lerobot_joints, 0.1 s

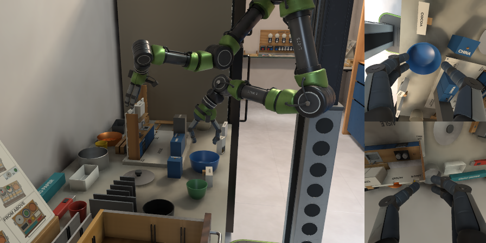R joints -36 39 64 -41 -107 -59, 647 81 281, 31 7 -95, -3 100 7, 22, tips 0 -20 145, 12 19 147, -12 19 147. L joints -32 -26 122 -27 -66 -135, 332 121 150, 0 0 -100, 99 15 0, 65, tips 0 42 145, 12 -40 146, -12 -41 147. Torso joints 838. Base. Camera 221 1334 640, 16 -93 -32, -99 -16 0
{"right_j1.pos": -35.8, "right_j2.pos": 38.6, "right_j3.pos": 64.0, "right_j4.pos": -40.9, "right_j5.pos": -107.1, "right_j6.pos": -59.5, "right_grip.pos": 18, "right_thumb_x.pos": 0.0, "right_thumb_y.pos": -20.0, "right_thumb_z.pos": 145.1, "right_index_x.pos": 11.5, "right_index_y.pos": 19.4, "right_index_z.pos": 146.7, "right_middle_x.pos": -11.5, "right_middle_y.pos": 19.3, "right_middle_z.pos": 146.6, "left_j1.pos": -31.7, "left_j2.pos": -26.4, "left_j3.pos": 122.2, "left_j4.pos": -27.0, "left_j5.pos": -65.6, "left_j6.pos": -135.2, "left_grip.pos": 51, "left_thumb_x.pos": 0.0, "left_thumb_y.pos": 41.6, "left_thumb_z.pos": 145.3, "left_index_x.pos": 11.5, "left_index_y.pos": -39.9, "left_index_z.pos": 146.5, "left_middle_x.pos": -11.5, "left_middle_y.pos": -40.5, "left_middle_z.pos": 146.7, "t1.pos": 837.6, "forward.pos": 0.0, "left.pos": 0.0, "turn_left.pos": 0.0}

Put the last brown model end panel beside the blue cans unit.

{"right_j1.pos": -35.4, "right_j2.pos": 37.9, "right_j3.pos": 65.4, "right_j4.pos": -40.8, "right_j5.pos": -107.3, "right_j6.pos": -60.1, "right_grip.pos": 17, "right_thumb_x.pos": 0.0, "right_thumb_y.pos": -20.1, "right_thumb_z.pos": 145.1, "right_index_x.pos": 11.5, "right_index_y.pos": 19.1, "right_index_z.pos": 146.6, "right_middle_x.pos": -11.5, "right_middle_y.pos": 19.1, "right_middle_z.pos": 146.5, "left_j1.pos": -32.9, "left_j2.pos": -26.1, "left_j3.pos": 122.2, "left_j4.pos": -27.8, "left_j5.pos": -66.4, "left_j6.pos": -134.3, "left_grip.pos": 51, "left_thumb_x.pos": 0.0, "left_thumb_y.pos": 41.9, "left_thumb_z.pos": 145.3, "left_index_x.pos": 11.5, "left_index_y.pos": -40.0, "left_index_z.pos": 146.5, "left_middle_x.pos": -11.5, "left_middle_y.pos": -40.3, "left_middle_z.pos": 146.2, "t1.pos": 837.6, "forward.pos": -2.1, "left.pos": -16.0, "turn_left.pos": 1.6}
